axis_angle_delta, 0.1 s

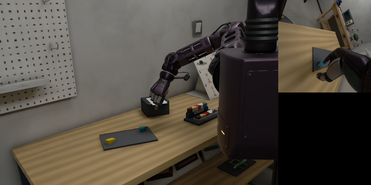R 287 -478 113, 24 -19 -95, 39 92 -9, 20, tips 13 16 105, 13 62 105, 5 36 62, -8 34 56, -18 33 50. Base. Camera 239 553 481, 12 -95 -28, -99 -11 -5

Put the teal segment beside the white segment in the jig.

position: 3.6 1.8 -1.1; rotation: 0.20 -0.10 0.98 18.5; gripper: 2.0; thumb: 0.0 0.0 0.0; index: 0.0 0.0 0.0; middle: 0.0 0.0 0.0; ring: 0.0 0.0 0.0; little: 0.0 0.0 0.0
base: 0.0 0.0 0.0
